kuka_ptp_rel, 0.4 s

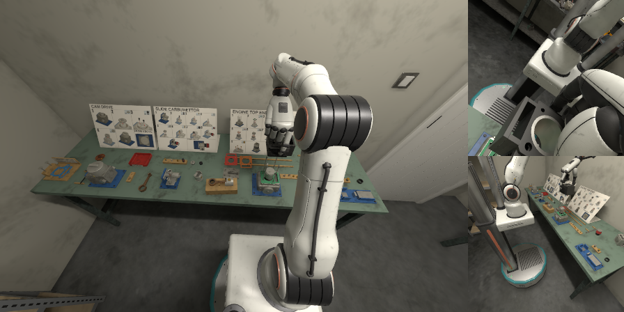R joints -1 27 76 -63 152 118, 529 -12 1144, -1 -1 -100, -100 0 1, 63, tips 21 9 177, 21 123 178, 9 64 89, -15 61 80, -31 60 72. Torso joints 571. Base. Head 3 49. Camera 20 163 1634, 65 3 -76, 5 -100 0

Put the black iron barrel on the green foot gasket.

PTP_REL {A1 -0.06, A2 -0.03, A3 0.03, A4 0.04, A5 -0.03, A6 0.09}
GRIP(48.6)
SET_base({forward -7.1, left 15.3, turn_left 0.00})
